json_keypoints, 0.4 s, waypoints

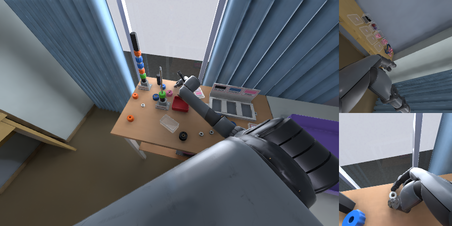R 644 -371 13, 56 40 -73, 47 -88 -13, 9, tips 17 28 124, 25 63 125, 6 43 75, -13 40 66. L 282 515 461, 90 -44 -1, -41 -84 36, 96, tips 17 13 122, 29 -106 124, 6 -107 125, -18 -107 121. Base. Head -27 56. Camera 113 -32 579, 50 -26 -83, -46 -89 0
{"right": {"points": [576.9, -418.9, 99.9, 636.8, -357.8, 14.5, 650.5, -383.5, 10.7], "thumb": [17.5, 27.5, 123.8], "index": [25.0, 63.5, 125.0], "middle": [5.6, 43.4, 74.8], "ring": [-13.1, 40.2, 66.5]}, "left": {"points": [174.5, 567.6, 462.0, 258.8, 466.2, 481.2, 305.9, 563.8, 439.9], "thumb": [16.9, 12.6, 122.0], "index": [29.1, -105.9, 123.5], "middle": [5.6, -106.9, 124.6], "ring": [-18.0, -107.0, 121.0]}, "base": [0.0, 0.0, 0.000], "head": [-0.479, 0.979]}

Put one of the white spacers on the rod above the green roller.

{"right": {"points": [577.0, -419.0, 99.5, 639.0, -362.1, 13.4, 648.4, -379.7, 10.9], "thumb": [17.3, 34.7, 122.1], "index": [23.9, 56.7, 123.4], "middle": [5.6, 43.4, 71.9], "ring": [-13.1, 40.2, 63.5]}, "left": {"points": [175.4, 567.4, 461.9, 259.7, 465.9, 481.1, 306.8, 563.5, 439.8]}, "base": [0.4, 0.0, -0.001], "head": [-0.476, 0.978]}
